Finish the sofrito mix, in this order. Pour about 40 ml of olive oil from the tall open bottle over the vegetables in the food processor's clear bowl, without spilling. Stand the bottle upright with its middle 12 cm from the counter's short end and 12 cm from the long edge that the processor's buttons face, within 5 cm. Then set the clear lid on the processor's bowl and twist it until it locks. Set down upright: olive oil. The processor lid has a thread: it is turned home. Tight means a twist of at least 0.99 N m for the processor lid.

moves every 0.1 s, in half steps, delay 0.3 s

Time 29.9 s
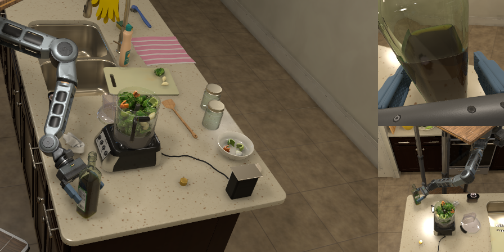C538 R476811533575531442439500421094e428742641

R449466584503502503500
R464468591504504506500
R475472597506504506500
R480474599506504506500e472438588
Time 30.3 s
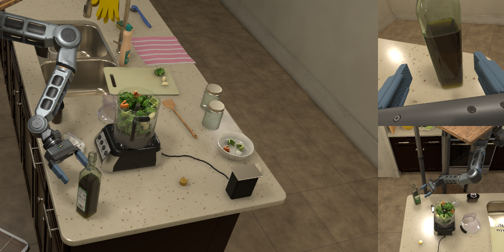C538 R463804549574532441438500422094e428734656

R481474602506504506500
R481474602506504506500
R483474602506504506500
R486476601506506506500
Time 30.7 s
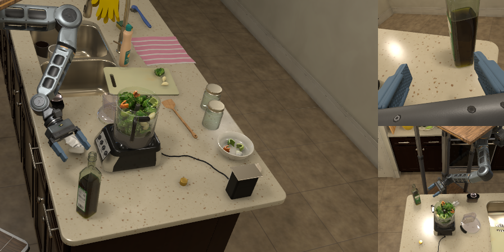C538 R459799570571538441436500424094e422721675

R488478602506506508500
R492480603504504506500e421470593
R497482601505504504500e415482593
R502486603505504504500e417478579
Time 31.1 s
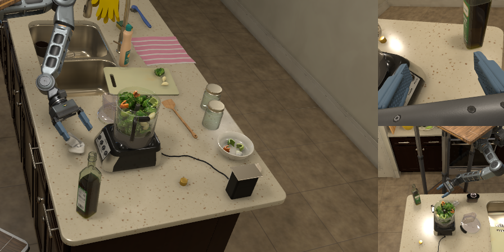C538 R457794592566545440433500426094e411709695

R505488601505504504500e419478569
R509492603505504504500e418488565
R513494602505506504500
R518494601503506503500
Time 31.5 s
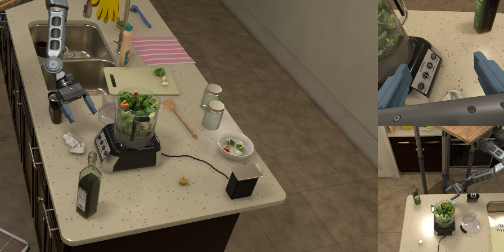C538 R457791614563549440431501428094e394705712

R522498601504504501500
R526500602504504501500
R527504598504504501500
R529506599504504501500
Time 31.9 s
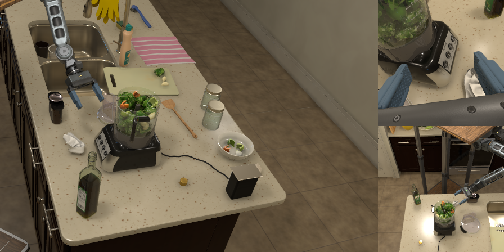C538 R462791636560552439428502430094e377707725

R530504597504504501500
R529504593504504501500
R525504581
R521502562503502499500
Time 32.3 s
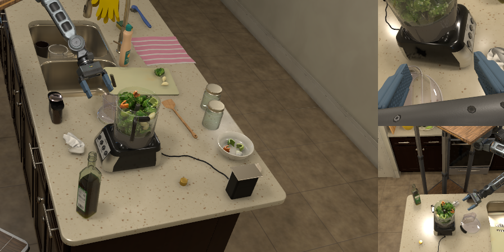C538 R468792657557554439426502433094e366718732

R513500541
R507500522
R502498507
hold
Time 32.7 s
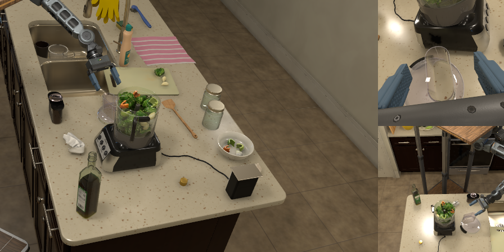C538 R473794671556555438425504434094e362726734

R499496497
hold
hold
hold
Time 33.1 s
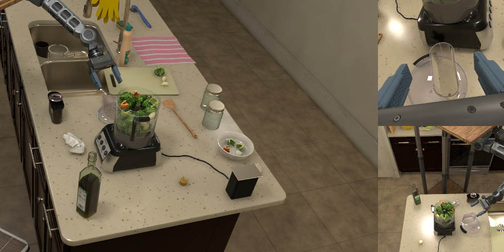C538 R474794673556555439425504434094e362726734

R501496496
hold
R501498496
hold
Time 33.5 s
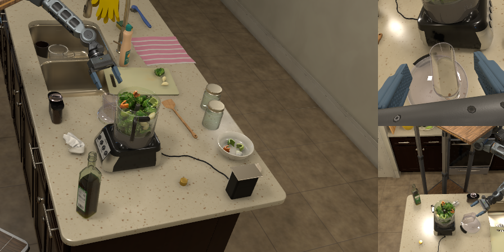C538 R474794673556555439425504434094e362726734

hold
R493494483
R487494464
R478492435498498499500
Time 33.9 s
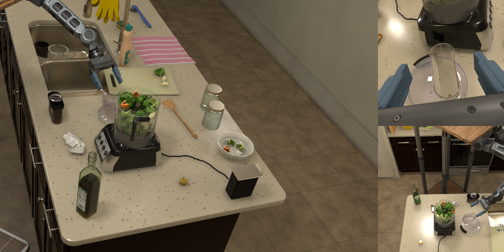C538 R474794672556555439425504434094e362726734

R472490412498496499500
R468490398496496501500
R467490393496496501500
R465490393496496499500
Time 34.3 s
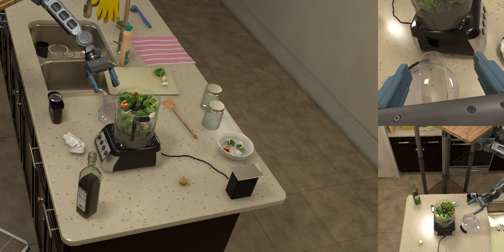C538 R470793660558554439426503433094e365720732

R467490393496496499500
R472494393496496499500
R476496394496496499500
R478498393497496497500
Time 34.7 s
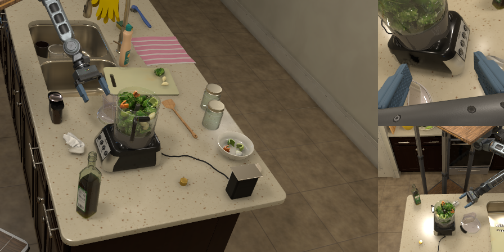C538 R463791638560552439428502431094e377708725

R481502390497496497500
R486504389495496496500
R490506390495494496500
R491508391496494494500
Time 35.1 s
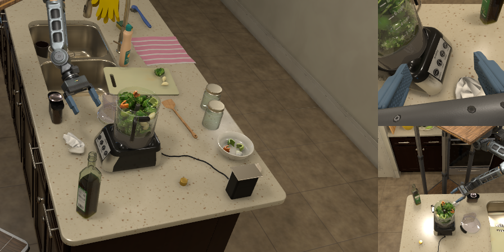C538 R458792616562549440430501428094e394702712

R496510391496496494500
R500514392494496494500
R504516391494496494500
R507518390494496492500e560562407
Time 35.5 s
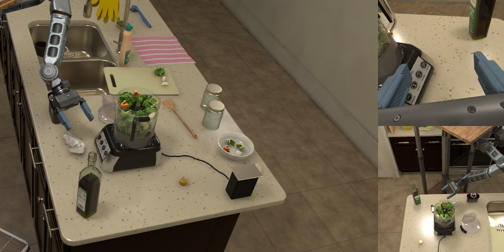C538 R456794593566545440433500426094e410709696

R508518393494494492500e553562404
R509520395494494492500e545564408
R508520397494496494500e534562408
R508516405494496494500e526554414
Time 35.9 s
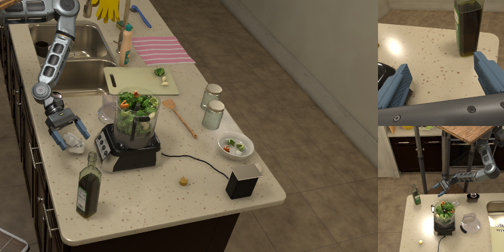C538 R457798570571539441436500424094e422722676

R507514420496496494500
R503510442498498495500
R500504464
R500498483499500497500
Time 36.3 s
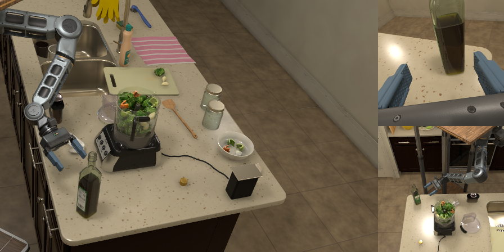C538 R459803550574533442438500421094e427734658

hold
hold
hold
hold
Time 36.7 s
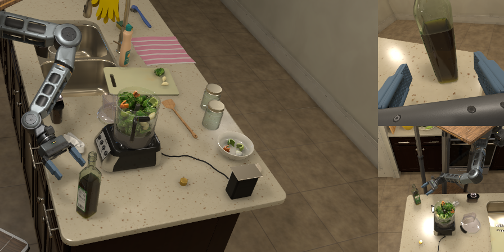C538 R459804546575531441438500421094e428737654

hold
R496498501
hold
hold
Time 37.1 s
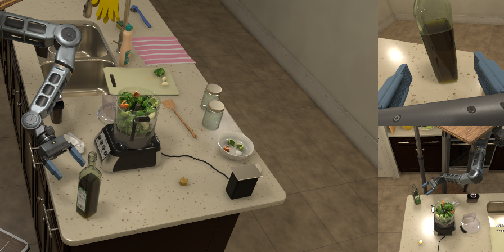C538 R459804546575531441438500421094e428736654

hold
R510504491
R524512479
R545526463500498500500
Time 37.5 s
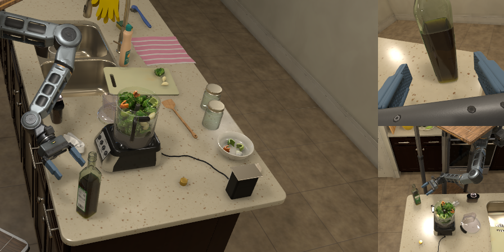C538 R459804546575531441438500421094e428737654

R560534451e504528446
R561532452e503522448
R555520458e501518454
R549512462e500518458
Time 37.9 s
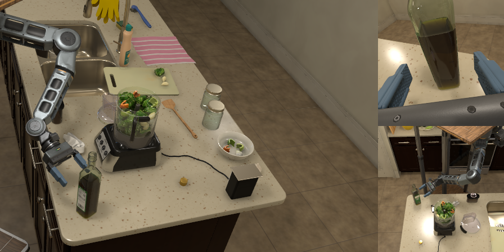C538 R468809539575531442439500421094e428741647

R547508463e500514458
R536504470e500506470
R522502480e500506477
R510498491e500504487
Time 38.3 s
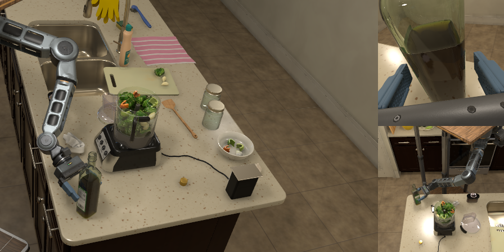C538 R478813531575531442439500421094e428744640

Re501500498
hold
R496498499500500500460
R496498499500500500460
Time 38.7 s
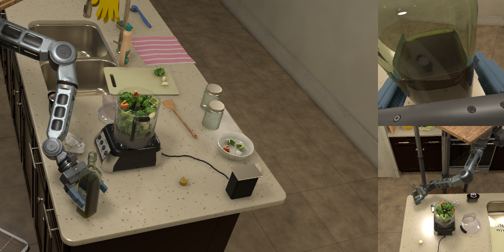C538 R483814528575531442439500421094e428745635

R496498499500500500460
hold
hold
hold
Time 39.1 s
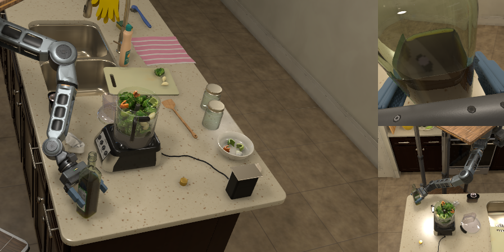C538 R483814528575531442439500421094e428745635

hold
hold
R499496497500500500460
R499496497500500500460
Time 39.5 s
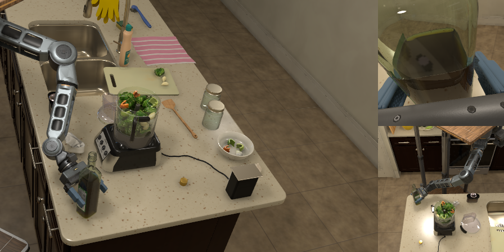C538 R483814528575531442439500421085e428745635

R496496499500500500460
R498496499500500500490
R498496499500500500490
R498496499500500500490
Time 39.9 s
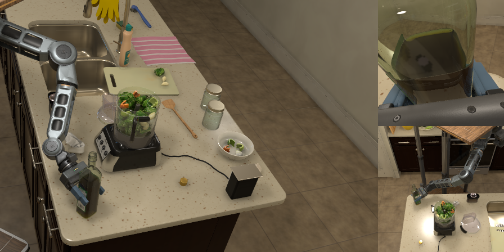C538 R483814527575531442439500421066e428745635

hold
hold
hold
hold
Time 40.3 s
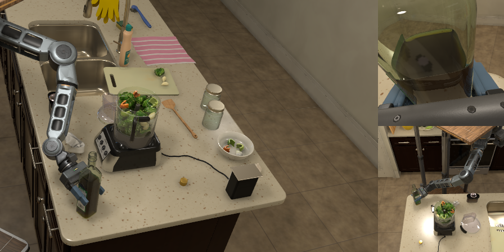C538 R483814527575531442439500421066e428745635

R498482499
R498462499
R497428503498500499500
R496404511496500501500e507432528
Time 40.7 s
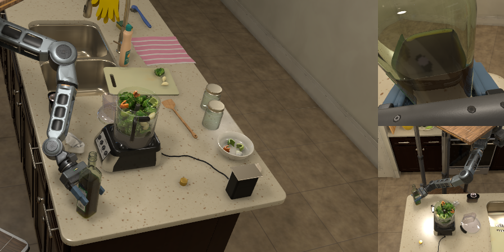C538 R483813528575532442439500421066e428745635

R499396527492498504500e504426542
R500400542488498509500e499428563
R500408559483498511500
R500416568481498512500
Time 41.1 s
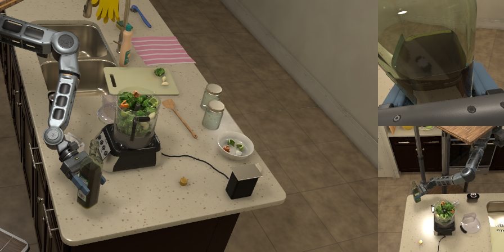C538 R483797531575531441439496420066e429733641

R501416575478498514500
R500420574478500515500e473462594
R501420575478498515500e468462591
R500424572476498515500e464474591
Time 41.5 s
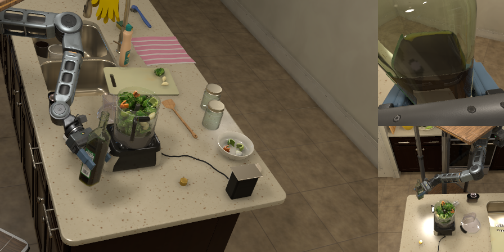C538 R483780544573531439442480421066e427723660

R498432567473498516500e462488584
R497446558471498517500
R494466542470500519500
R492480529470500519500
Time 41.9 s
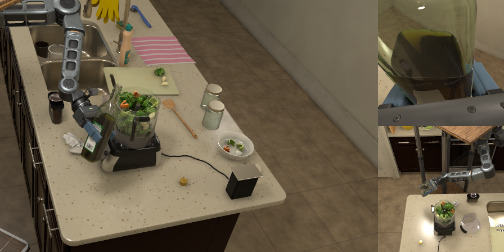C538 R484765560570528434447459426066e420717679

R491492520469500521500
R490496516469500521500
R490496516472500520500
R489496513472500520500
